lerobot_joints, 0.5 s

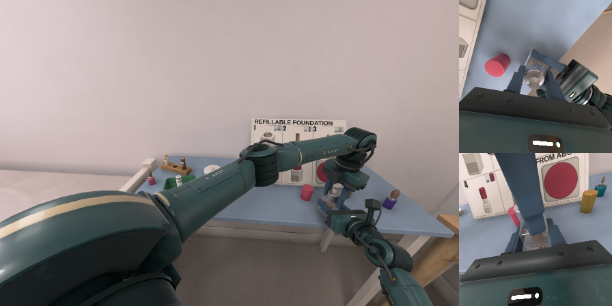R joints 36 -1 -34 74 -135 29 -26, 633 95 798, 67 71 -21, 72 -69 0, 44. L joints 88 3 -77 37 -102 95 4, 626 87 839, 1 1 -100, -47 -88 -1, 41. Torso joints 255. Base. Head 44 28. Camera 94 64 1212, 63 62 -46, 70 -71 0
{"right_j1.pos": 35.6, "right_j2.pos": -1.3, "right_j3.pos": -33.8, "right_j4.pos": 73.5, "right_j5.pos": -135.5, "right_j6.pos": 29.0, "right_j7.pos": -25.7, "right_grip.pos": 40, "left_j1.pos": 87.7, "left_j2.pos": 3.4, "left_j3.pos": -77.5, "left_j4.pos": 36.5, "left_j5.pos": -102.1, "left_j6.pos": 95.3, "left_j7.pos": 4.2, "left_grip.pos": 37, "t1.pos": 254.7, "forward.pos": 0.0, "left.pos": 0.0, "turn_left.pos": 0.0, "pan.pos": 44.5, "tilt.pos": 27.5}

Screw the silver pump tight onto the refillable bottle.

{"right_j1.pos": 35.6, "right_j2.pos": -1.3, "right_j3.pos": -33.8, "right_j4.pos": 73.3, "right_j5.pos": -135.3, "right_j6.pos": 28.8, "right_j7.pos": -25.8, "right_grip.pos": 19, "left_j1.pos": 87.2, "left_j2.pos": 3.3, "left_j3.pos": -75.9, "left_j4.pos": 36.5, "left_j5.pos": -103.8, "left_j6.pos": 95.5, "left_j7.pos": 69.8, "left_grip.pos": 37, "t1.pos": 254.6, "forward.pos": 0.0, "left.pos": 0.2, "turn_left.pos": 0.0, "pan.pos": 44.5, "tilt.pos": 27.5}
